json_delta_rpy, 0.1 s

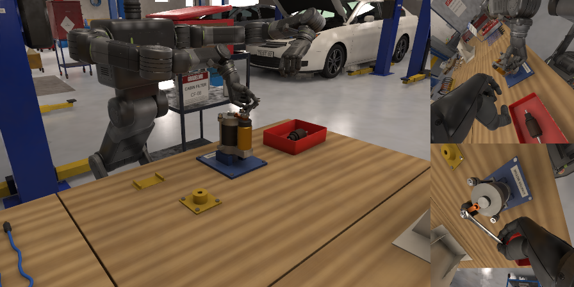R 482 156 1009, 95 21 -22, -18 -19 -96, 0, tips 15 44 123, 24 60 125, 7 57 124, -11 43 56, -22 42 51. L 519 313 1073, 0 0 -100, 5 100 0, 15, tips 17 -26 107, 17 -68 108, 6 -43 74, -10 -40 66, -21 -39 60. Base. Camera 1147 -740 1312, -64 66 -39, 72 69 -2

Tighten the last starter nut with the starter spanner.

{"right": {"position": {"x": 6.1, "y": 2.2, "z": 0.0}, "rotation": {"roll": 0.0, "pitch": 0.0, "yaw": -3.0}}, "left": {"grip": 0.16}}
